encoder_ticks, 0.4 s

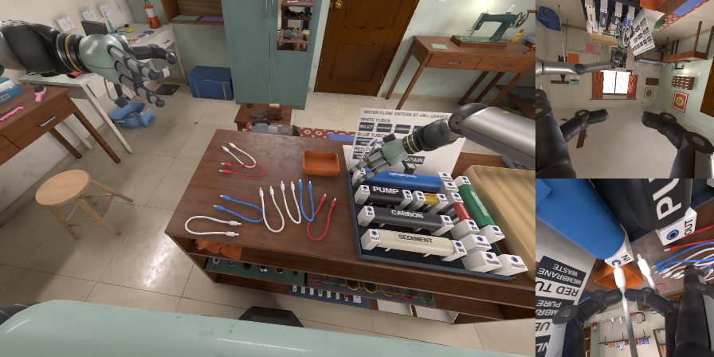R joints 91 51 -106 69 -48 33 -30, 675 -298 944, 22 57 -79, -86 49 11, 1, tips 0 -12 130, 23 87 141, 0 7 131, -23 87 141. L joints 104 82 -88 105 -23 54 -2, 535 236 1312, 22 -96 -17, 97 23 -1, 42, tips 0 31 129, 23 -103 129, 0 -29 131, -23 -102 129. Torso joints 753. Base. Head 6 50. Camera 131 8 1474, 63 6 -77, 10 -100 0
3081,2628,845,2833,1504,2424,1708,1,0,-12,130,23,87,141,0,7,131,-23,87,141,3233,2976,1047,3248,1784,2663,2020,42,0,31,129,23,-103,129,0,-29,131,-23,-102,129,753,0,0,2048,2112,2622

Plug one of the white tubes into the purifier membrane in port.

3069,2589,828,2747,1488,2500,1694,0,0,-6,127,23,88,141,0,-2,127,-23,88,141,3233,2975,1047,3248,1784,2663,2020,42,0,31,129,23,-103,129,0,-29,131,-23,-102,129,753,0,0,2048,2112,2622
